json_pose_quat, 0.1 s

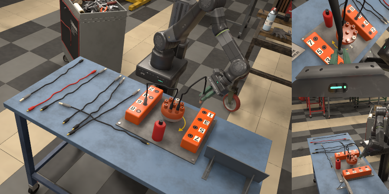R 419 378 204, 29 -48 -83, -66 -73 19, 15. Base. Camera 1569 529 1028, -73 -29 -62, -46 88 14
{"arm": {"position": [0.419, 0.378, 0.204], "rotation": [0.184, 0.902, -0.318, 0.227], "gripper": 0.015}, "base": [0.000, 0.000, 0.000]}

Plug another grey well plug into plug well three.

{"arm": {"position": [0.421, 0.405, 0.168], "rotation": [0.174, 0.854, -0.401, 0.281], "gripper": 0.000}}
